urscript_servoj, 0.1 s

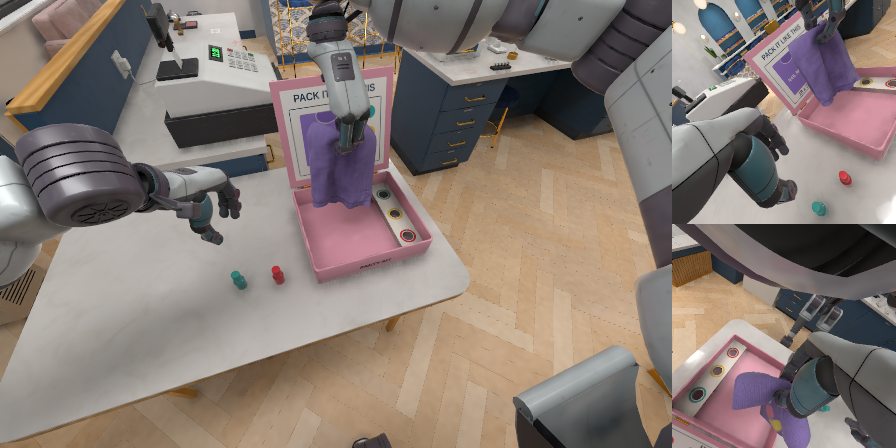R joints 120 46 -87 104 115 -106 -116, 628 -201 313, 26 -2 -97, -96 5 -26, 3, tips 23 48 152, 30 72 154, 6 71 154. L joints 99 54 -78 135 54 -73 54, 570 77 215, 0 0 -100, -88 48 -1, 44, tips 21 -26 153, 30 -90 155, 5 -90 155. Torso joints 468. Base. Head -20 52. Camera 193 -26 620, 58 -21 -79, -34 -94 0
servoj([2.0983, 0.8076, -1.5241, 1.8079, 2.0101, -1.8562, -2.0176]) # right
rq_move(249) # right
set_thumb([0.023, 0.048, 0.152]) # right
set_index([0.030, 0.072, 0.154]) # right
set_middle([0.006, 0.071, 0.154]) # right
servoj([1.7216, 0.9438, -1.3572, 2.3567, 0.9352, -1.2691, 0.9442]) # left
rq_move(160) # left
set_thumb([0.021, -0.026, 0.153]) # left
set_index([0.030, -0.090, 0.155]) # left
set_middle([0.005, -0.090, 0.155]) # left
set_torso([0.468])
set_base([0.000, 0.000, 0.0000])
set_head([-0.3494, 0.9060])

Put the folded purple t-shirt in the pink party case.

servoj([2.0938, 0.8068, -1.5252, 1.8034, 2.0045, -1.8549, -2.0231]) # right
rq_move(255) # right
set_thumb([0.022, 0.056, 0.150]) # right
set_index([0.029, 0.065, 0.152]) # right
set_middle([0.006, 0.069, 0.152]) # right
rq_move(159) # left
set_thumb([0.021, -0.025, 0.153]) # left
set_index([0.030, -0.090, 0.154]) # left
set_base([0.000, 0.000, -0.0001])
set_head([-0.3469, 0.9066])
